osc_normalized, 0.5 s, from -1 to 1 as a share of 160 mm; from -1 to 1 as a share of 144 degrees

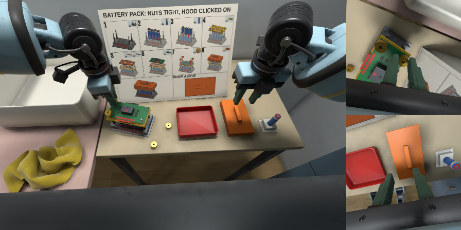R 461 -226 925, 1 0 -100, 1 -100 0, 36. L 506 168 896, 1 0 -100, 99 13 1, 18. Base. Head -3 58. Camera 183 -3 1296, 53 -3 -84, -5 -100 0

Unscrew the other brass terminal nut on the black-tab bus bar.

[0.000, 0.000, 0.000, 0.000, 0.000, 0.000, 0.34, -0.003, 0.000, -0.003, 0.004, 0.000, -0.273, 0.45, 0.000, 0.000, 0.000, 0.000, 0.000]
